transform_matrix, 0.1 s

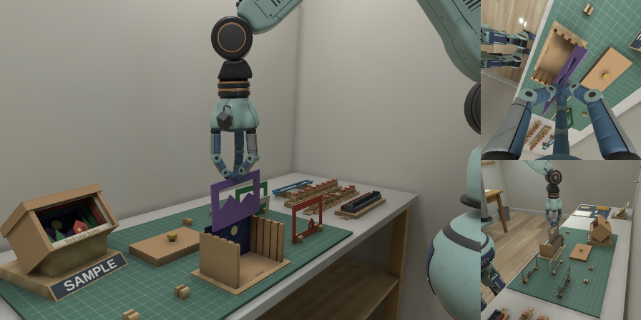R 381 249 196, -2 -6 -100, 100 0 -1, 0, tips 0 -8 147, 6 5 146, -5 5 146. Base. Camera -72 778 349, 63 -75 -17, -76 -65 2
matrix: 0.003 1.000 -0.015 0.381 0.998 -0.004 -0.058 0.249 -0.058 -0.015 -0.998 0.196; gripper: 0.000; thumb: 0.000 -0.008 0.147; index: 0.006 0.005 0.146; middle: -0.005 0.005 0.146
base: 0.000 0.000 0.000

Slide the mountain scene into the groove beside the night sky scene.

matrix: 0.002 1.000 -0.013 0.380 0.998 -0.003 -0.057 0.249 -0.057 -0.013 -0.998 0.190; thumb: 0.000 0.005 0.139; index: -0.009 -0.005 0.135; middle: 0.008 -0.004 0.137
